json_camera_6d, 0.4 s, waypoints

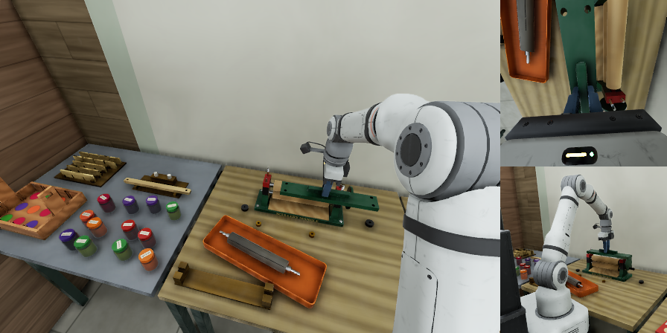R 242 76 734, 0 78 63, 24 -61 76, 16. Camera 728, 0 -77 -63
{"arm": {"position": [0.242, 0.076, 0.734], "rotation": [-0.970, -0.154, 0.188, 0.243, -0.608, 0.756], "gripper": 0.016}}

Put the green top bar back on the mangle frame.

{"arm": {"position": [0.193, 0.001, 0.793], "rotation": [-0.970, -0.156, 0.186, 0.243, -0.611, 0.754], "gripper": 0.008}}
